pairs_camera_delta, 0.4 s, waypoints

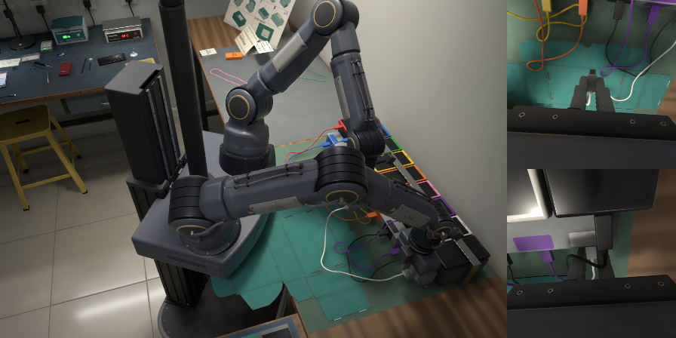R 412 272 1073, 1 71 71, 29 68 -68, 15. L 265 98 1098, 1 70 71, 29 68 -68, 12. Base. Camera 998, -2 -70 -71

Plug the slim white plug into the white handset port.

R: position x=-3 y=+0 z=+0 rotation rx=+0.4 ry=+0.8 rz=-0.7 grip=-15 | L: position x=+0 y=-1 z=+0 grip=-12 | base forward=+0 left=+0 turn_left=+0.0
